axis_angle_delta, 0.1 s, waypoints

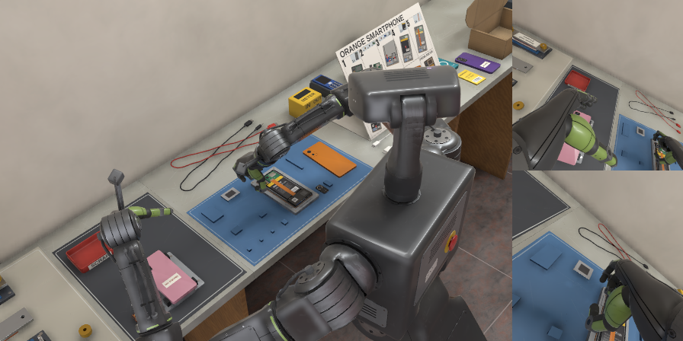R 530 -157 43, -3 1 -100, 98 -18 -3, 27, tips 16 18 106, 16 76 107, 6 43 74, -10 40 66, -21 39 59. L 541 192 228, 3 -83 -56, -88 -29 38, 96, tips 15 12 123, 21 -106 124, 4 -106 125, -13 -107 122, -28 -104 102. Base. Camera -269 730 1148, 49 -57 -66, -80 -60 -8

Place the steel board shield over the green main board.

right position: 5.9 2.4 -2.6; rotation: -0.11 -0.89 0.45 2.2; gripper: 2.7; thumb: 0.0 0.0 0.0; index: 0.0 0.0 0.0; middle: 0.0 0.1 -0.1; ring: 0.0 0.0 -0.1; little: 0.0 0.0 0.0
left position: 0.0 0.0 0.0
base: 0.0 0.0 0.0
